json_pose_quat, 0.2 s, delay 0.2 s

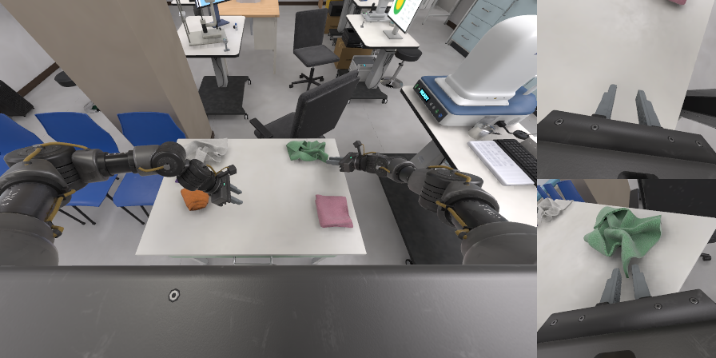R 676 -312 833, 52 66 -54, 72 -68 -15, 20. L 431 115 919, 8 -51 -86, -99 -16 0, 34. Base. Camera 119 0 1542, 53 0 -85, 0 -100 0
{"right": {"position": [0.676, -0.312, 0.833], "rotation": [0.249, -0.821, -0.313, -0.409], "gripper": 0.020}, "left": {"position": [0.431, 0.115, 0.919], "rotation": [0.174, 0.733, -0.626, 0.201], "gripper": 0.034}, "base": [0.000, 0.000, 0.000]}

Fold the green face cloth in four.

{"right": {"position": [0.682, -0.304, 0.827], "rotation": [0.248, -0.821, -0.313, -0.409]}}
